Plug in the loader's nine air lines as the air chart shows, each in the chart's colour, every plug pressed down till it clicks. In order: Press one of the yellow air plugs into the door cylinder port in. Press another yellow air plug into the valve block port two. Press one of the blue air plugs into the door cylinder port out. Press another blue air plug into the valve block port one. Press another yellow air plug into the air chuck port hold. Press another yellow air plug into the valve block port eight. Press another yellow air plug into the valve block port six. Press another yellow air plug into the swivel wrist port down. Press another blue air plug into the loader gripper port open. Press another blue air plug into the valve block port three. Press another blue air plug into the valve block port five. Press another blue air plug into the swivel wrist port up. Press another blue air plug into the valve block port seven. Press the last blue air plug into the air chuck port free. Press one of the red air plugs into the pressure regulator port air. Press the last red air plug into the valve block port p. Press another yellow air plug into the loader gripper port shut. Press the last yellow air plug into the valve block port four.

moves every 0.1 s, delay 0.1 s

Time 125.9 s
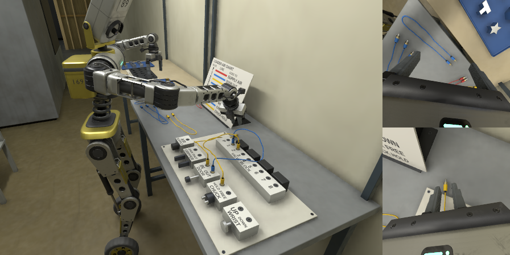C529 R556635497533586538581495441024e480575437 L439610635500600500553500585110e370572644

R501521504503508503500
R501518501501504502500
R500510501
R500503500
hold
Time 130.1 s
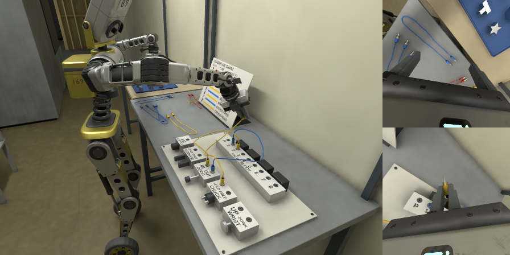C529 R560614472554583516583452471011e472551425 L439610635500600500553500585110e370573644

R506490470486490494500
R505492470486490495500
R506493469486490494500e492506487
R506494468486490494500e493506488
R506495468485490495500
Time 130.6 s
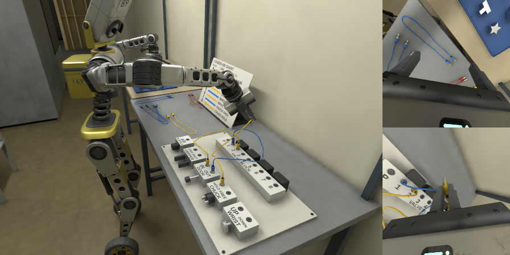C529 R564609454562578505578438505011e467552417 L439610635500600500553500585110e370572644

R506495468485490495500
R506496468485491496500
R506497468485491496500
R506498469485491496500
R506499468484491497500
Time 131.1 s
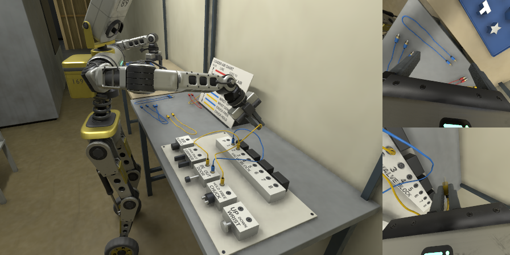C529 R567606438568574496570437534011e464552413 L439610635500600500553500585110e370572644

R506499468484491497500
R506500468484492497500
R506501468484492498500
R506501468484492498500e497510495
R506502468484492498500e497511495 Le499497500
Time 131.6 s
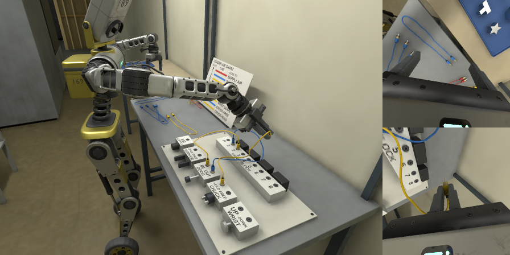C529 R570606420573567486559449563011e461555410 L439610635500600500553500585110e370572644

R506505469483493498500
R506508470483493499500
R505516474483493500500
R504522480483493499500
R503527485483494499500e503517502
